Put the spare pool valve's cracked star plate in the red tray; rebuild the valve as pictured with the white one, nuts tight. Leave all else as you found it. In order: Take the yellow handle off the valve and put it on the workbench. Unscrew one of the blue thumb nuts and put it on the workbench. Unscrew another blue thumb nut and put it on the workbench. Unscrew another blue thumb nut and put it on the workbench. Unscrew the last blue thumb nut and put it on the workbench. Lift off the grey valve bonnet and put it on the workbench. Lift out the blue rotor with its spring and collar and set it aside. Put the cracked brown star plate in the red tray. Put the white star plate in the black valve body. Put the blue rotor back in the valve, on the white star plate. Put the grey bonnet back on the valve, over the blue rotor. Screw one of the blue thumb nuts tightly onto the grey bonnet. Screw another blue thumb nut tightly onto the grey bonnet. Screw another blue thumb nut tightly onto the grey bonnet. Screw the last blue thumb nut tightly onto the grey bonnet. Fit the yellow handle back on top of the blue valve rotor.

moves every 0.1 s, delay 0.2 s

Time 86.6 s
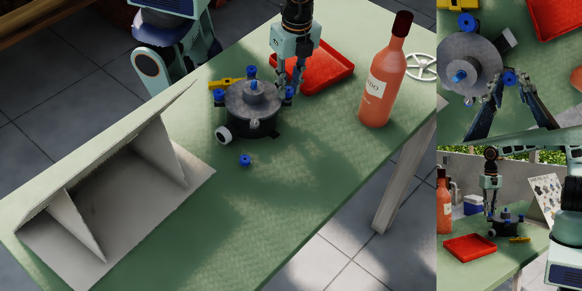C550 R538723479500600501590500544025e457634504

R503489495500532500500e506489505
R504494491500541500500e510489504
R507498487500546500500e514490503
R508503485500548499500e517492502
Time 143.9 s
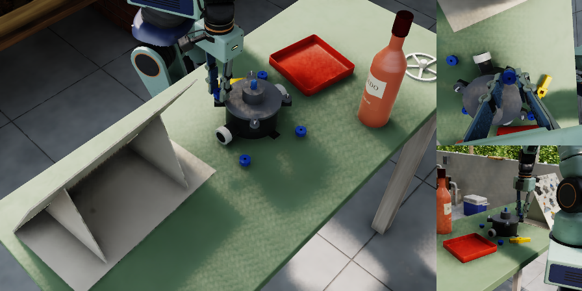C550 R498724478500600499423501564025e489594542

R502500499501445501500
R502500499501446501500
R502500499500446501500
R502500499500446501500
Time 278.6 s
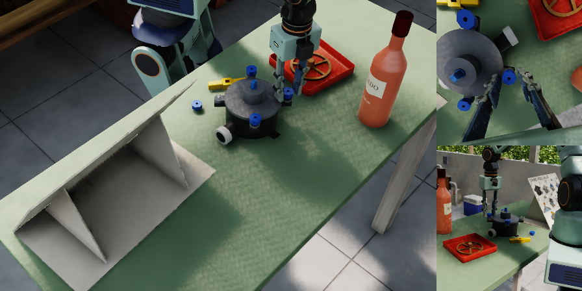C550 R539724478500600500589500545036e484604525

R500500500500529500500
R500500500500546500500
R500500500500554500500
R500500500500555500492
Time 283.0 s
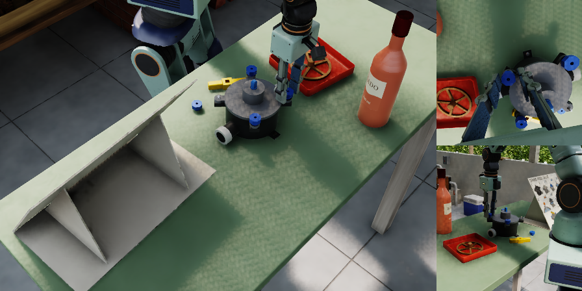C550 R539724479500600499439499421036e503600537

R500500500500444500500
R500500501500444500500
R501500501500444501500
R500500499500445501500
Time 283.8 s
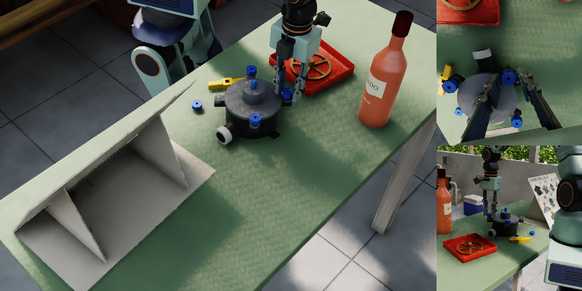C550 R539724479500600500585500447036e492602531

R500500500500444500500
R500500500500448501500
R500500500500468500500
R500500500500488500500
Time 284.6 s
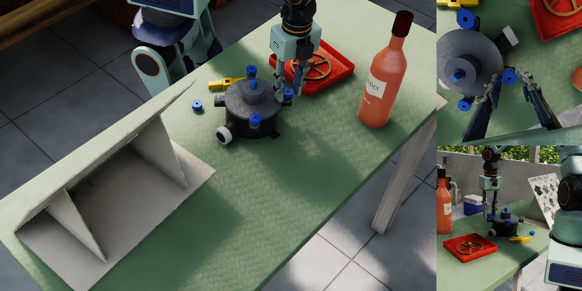C550 R539724478500600500589500545036e484604525

R500500500500528500500
R501500500500546499500
R500500500500554499500e510496508
R500500500500556500500
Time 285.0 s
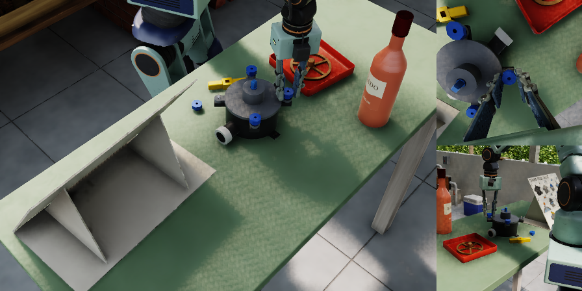C550 R539724479500600500599500517027e486604526

R500500500500556499500
R500500500500556499490
R500500500500556499500
R500500500500556499500
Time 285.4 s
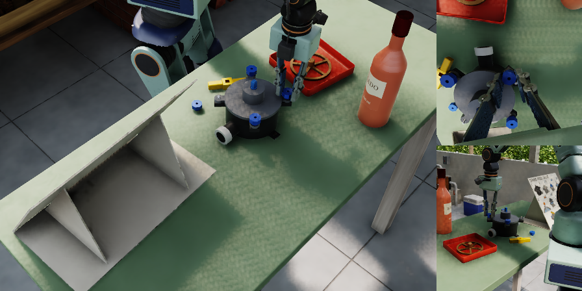C550 R538725479500600500579500438026e491602530

R501500499499556499500
R501500499499556499500
R500500499499556499500
R500500499499557499500
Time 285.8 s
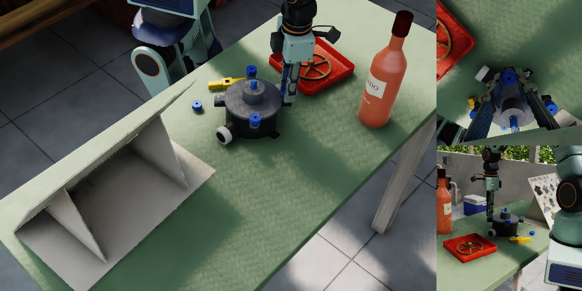C550 R538725479500600500507500400026e497601533

R500500499499557499500
R500500498499555499500
R500500498499556499500
R500500498499556500500
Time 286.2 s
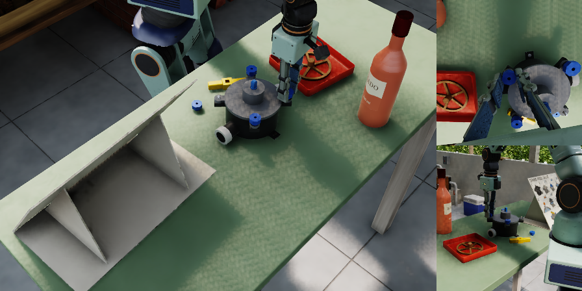C550 R539725479500600501431501428026e502601537

R500500498498556500500
R499500498498556500500
R499500498498556500500e510500507
R499500498498556500500
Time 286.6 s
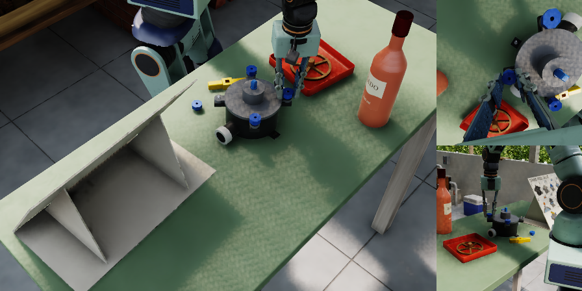C550 R539725479500600501400500503026e508601540

R498500498499556500500
R498500498498556500500
R498500498498556500500
R498500498498556500500
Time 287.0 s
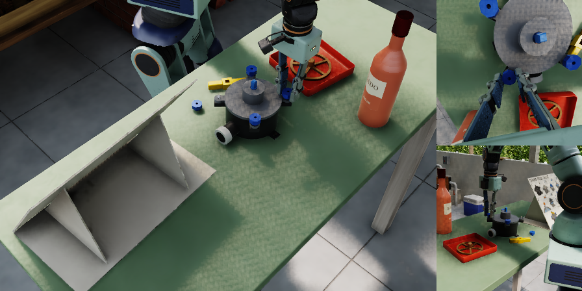C550 R539725479500600501435499576026e513602543

R498500498498556500500
R497499499498553500510
R497499499498530500500
R498499499498503501500
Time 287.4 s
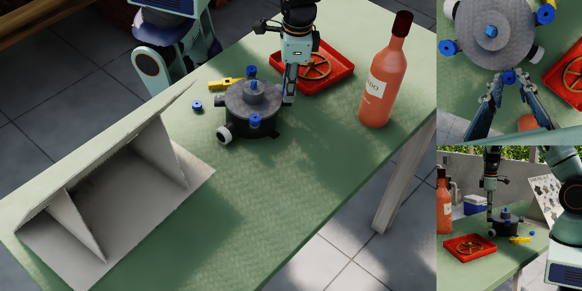C550 R539725479501600501512499599026e520604546

R498499499499474501500
R498498499499453501500
R499500500500444501500
R500501501500444501500
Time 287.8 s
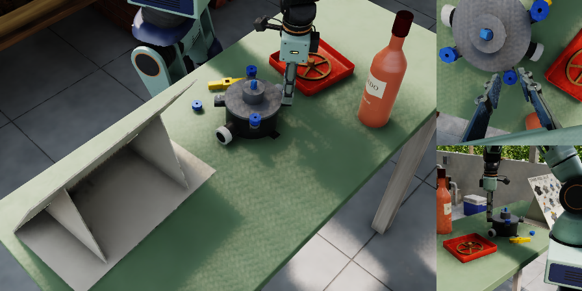C550 R539725478500600500504500600036e521604547

R500501500500444501500
R500500500501444500500
R500500500501444500500
R500500500500443501500
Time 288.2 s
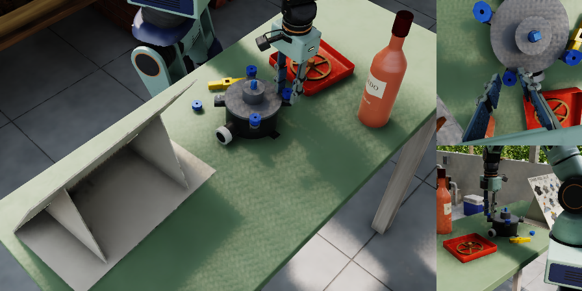C550 R539725478500600499428500570036e514602544

R500500500500445501500
R500500500500444500500
R500500500501444500500
R500500500500444501500
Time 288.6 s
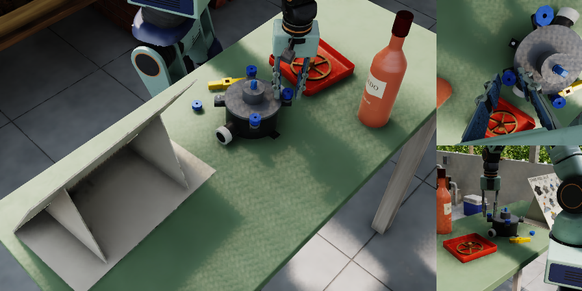C550 R539725478500600500400500493036e509601541

R501500500500444501500
R500500500500445500500
R500500500500445500500
R500500500500444501500
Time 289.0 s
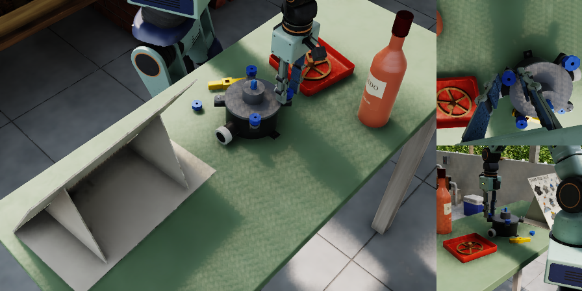C550 R539725479500600500439500421036e503600537

R501500501500445501500
R500500500500444501500
R500500500500444500500
R500500500501444500500
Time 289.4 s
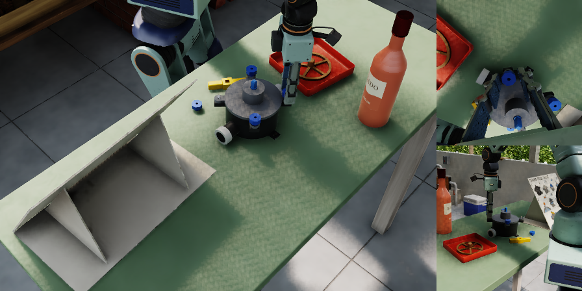C550 R539725479500600499517499402036e498601534

R500501500500444501500
R500501500500445501500
R500500501500444500500
R500500500500445500500e482505489
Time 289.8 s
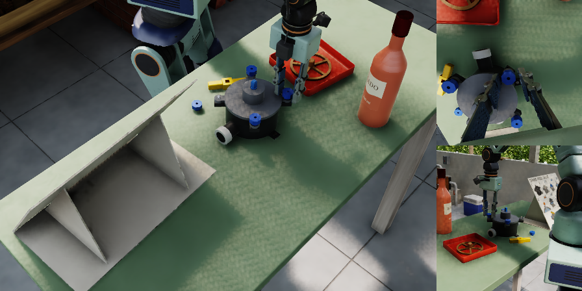C550 R539725478500600500585500447036e492602530

R500500500500444500500
R500500500500448500500
R500500500500468500500
R500500500500489500500
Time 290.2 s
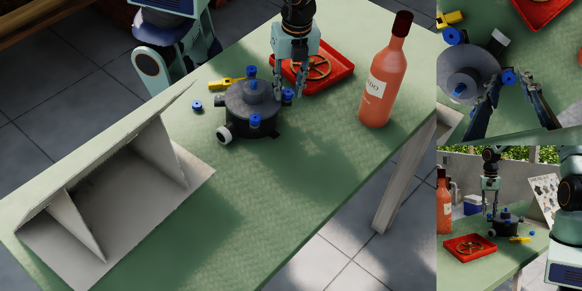C550 R539725478500600500596500527036e485604526

hold
hold
R500500500500502500481
R500500500500507500500
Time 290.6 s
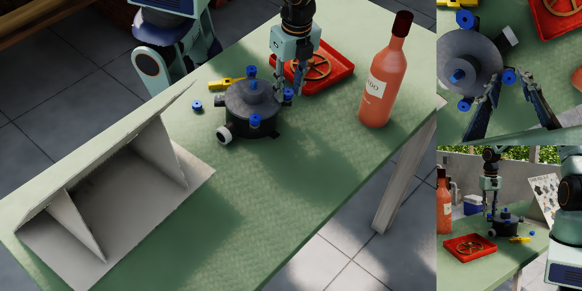C550 R539725478500600500589500545036e483605524

R500500500500526500500
R500500500500545500500
R500500500500553500500
R500500500500554500500
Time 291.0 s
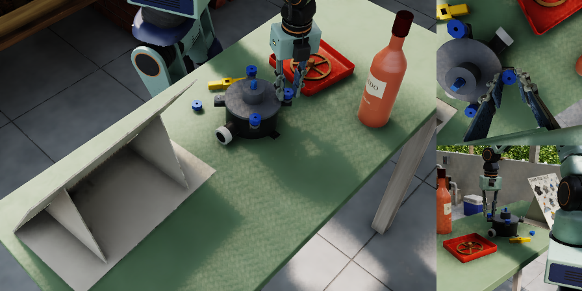C550 R539725479500600500598500519027e484604525

R500500500500554499500
R500500500500555499500
R500500500500554499500
R500500500500554499500
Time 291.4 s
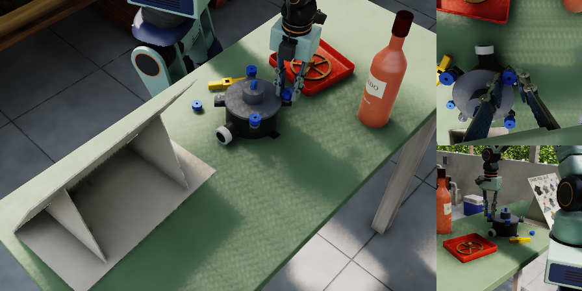C550 R538725479500600500581500442026e491602529

R500500499499555499500
R500500499499555499500
R500500499499554499500
R500500499499555499500
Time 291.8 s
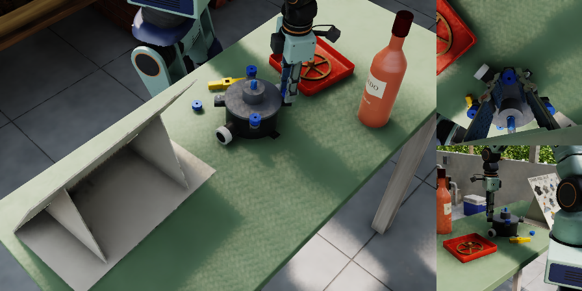C550 R538725479499600501513501401026e497601533

R500500499499555499500
R500500499498554499500
R500500498498555499500
R500500498499555499500
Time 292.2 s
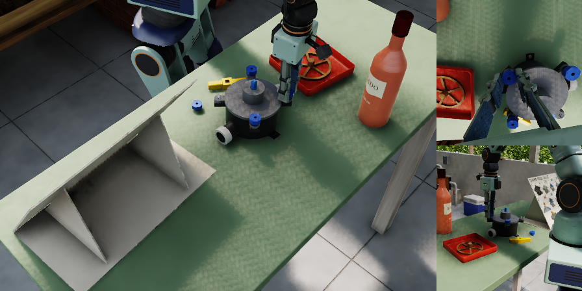C550 R539725479500600501437501422026e502601536

R500500498499555500500
R499500498498554500500
R499500498498555500500
R499500498499555500500e510501507
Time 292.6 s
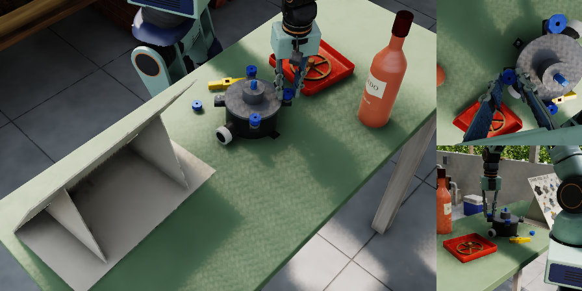C550 R539725479500600501400500493026e508601540

R499500498499554500500
R498500498498554500500
R498500498498555500500
R498500498499555500500
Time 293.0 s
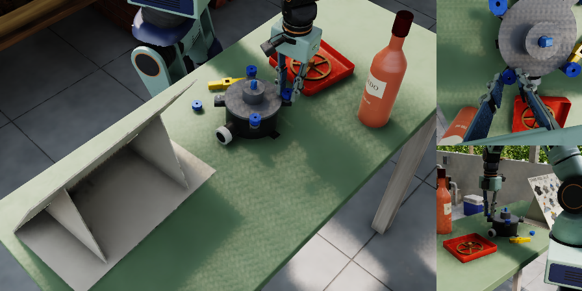C550 R539725479500600501426500567026e513602543

R498500498498548500500
R498500498498539500500
R497500499498535500500
R497500499498534500500
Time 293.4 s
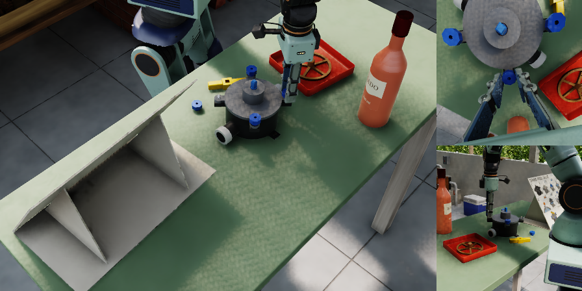C550 R539725479501600501492499600026e519603546

R497500499498526501500
R498500499499517501500
R500500500500495500500
hold
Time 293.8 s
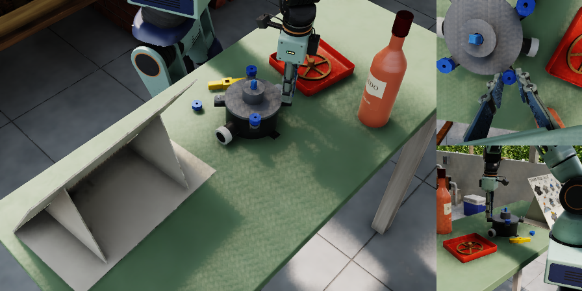C550 R539725479501600501532499595026e522605548

hold
hold
hold
R500500500499498500512
R500499500499498501500
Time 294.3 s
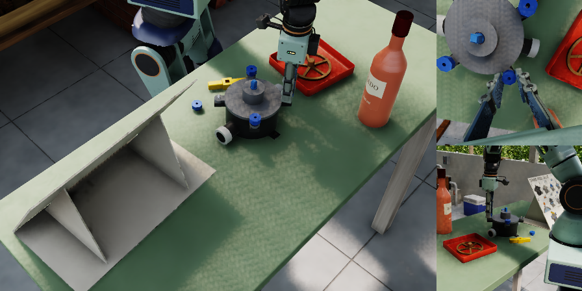C550 R539725479501600501527499596026e522605548

R500494500
R499486500499497501500
R496474498499490500500
R492463496498480499500
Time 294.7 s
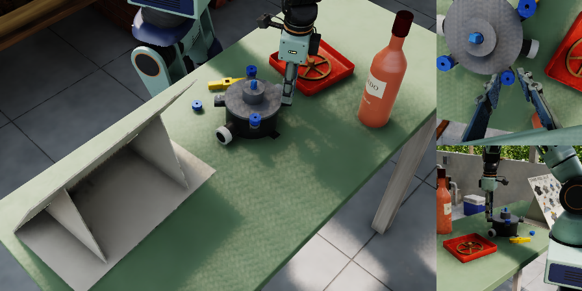C550 R540725480500600502526499597038e522605548

R481453498497467499500
R470467508499457500500
R465485505500453501500
R461491506501452501500
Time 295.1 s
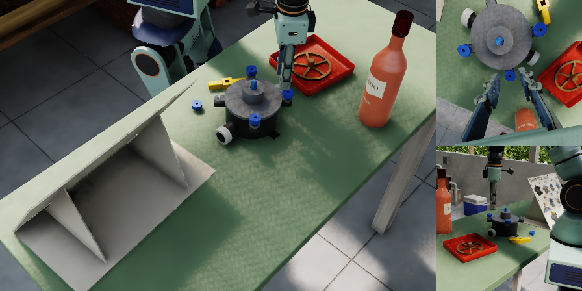C550 R534712480501600500489500599039e515599551

R459494508501452501500
R459497507500452501500
R459501507500452501500
R459504507501452501500
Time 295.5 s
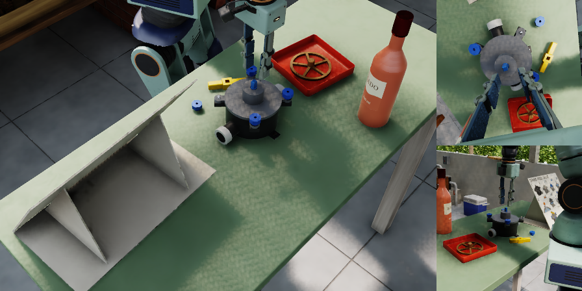C550 R517708482501600500427501568039e501592554

R459508507501452501500
R461511506501453501500
R462515506500452501500
R464519506500451501500
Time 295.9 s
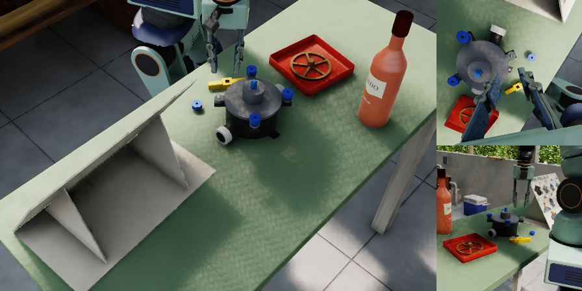C550 R500710485501600500400501504039e491589555

R470526505500452501500
R477532504500454501500
R487536502501467501500
R495535501500482501500
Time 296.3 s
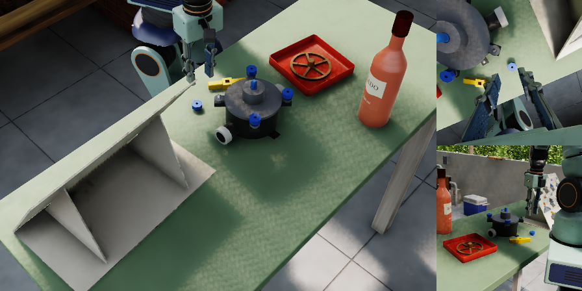C550 R485720487501600500422500437039e486589551

R499528501500492501500
R500517501
R500507500
R501502500
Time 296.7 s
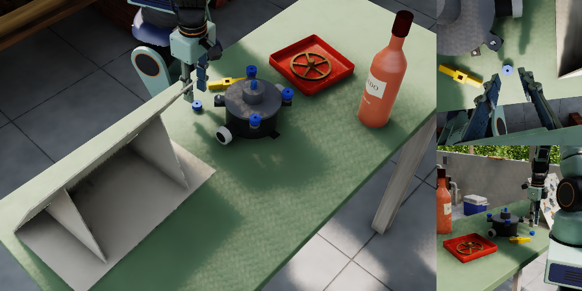C550 R483733487500600500440500420039e486594541

hold
hold
R500504500500501499500
R500509500
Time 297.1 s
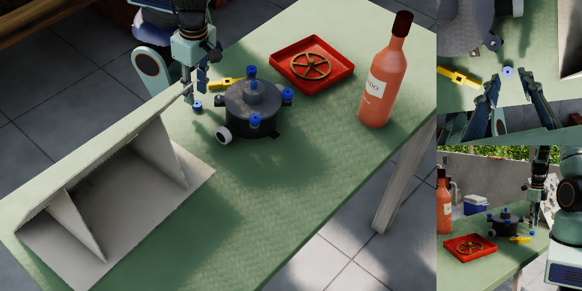C550 R483735487500600500440500420039e486595540

R501517501
R502521502
R501518502
R500512501
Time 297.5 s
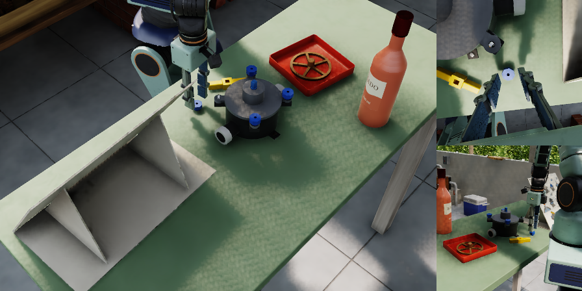C550 R484740487500600500440501420039e486596537

R500506501
hold
hold
R500500500500500500481
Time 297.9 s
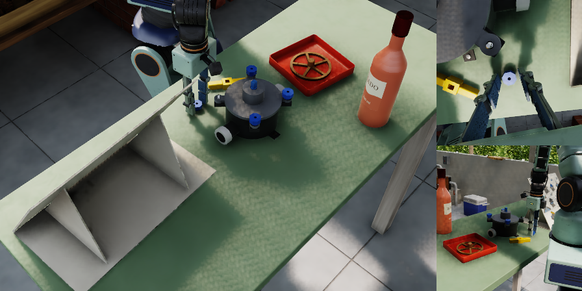C550 R484744488500600500439500420039e487599532

hold
hold
hold
hold
hold
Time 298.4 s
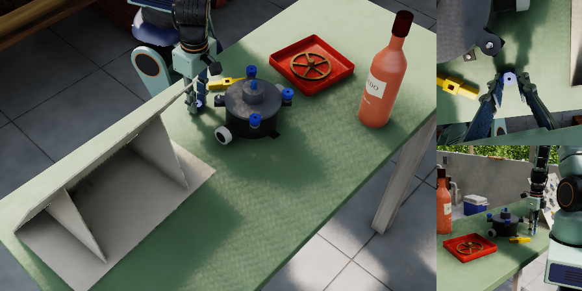C550 R484744488500600500440500420025e487599532

R500500500500500500493
R500500500500500500504
hold
hold
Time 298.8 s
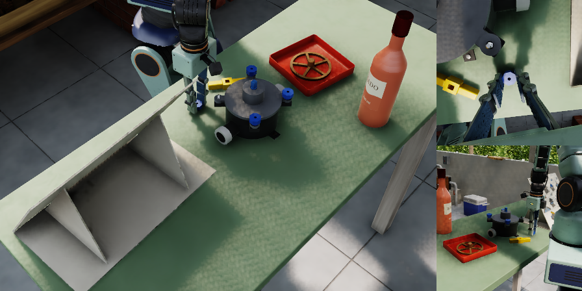C550 R484744488500600500440500420025e487599532

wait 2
R500494500
R500488500500498500500
R500483500500486500500
R500481500500472501500
